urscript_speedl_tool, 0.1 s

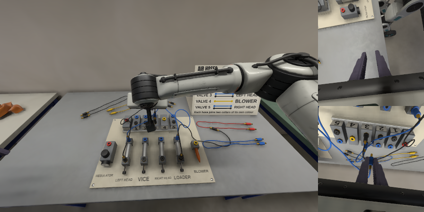R -44 350 356, -5 80 60, -100 -4 -2, 12. L -466 317 114, 34 94 -1, 1 -2 -100, 27. Base. Head -1 44. Camera 515, 0 69 72, 100 0 0

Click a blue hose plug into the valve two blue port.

speedl(in_tool([0.063, 0.065, 0.124, 0.06, -0.28, -0.13]), a=5) # right
rq_move(255) # right
speedl(in_tool([0.000, 0.000, 0.000, 0.00, 0.00, 0.00]), a=5) # left
rq_move(202) # left
set_base([0.000, 0.000, 0.00])
set_head([0.00, 0.00])
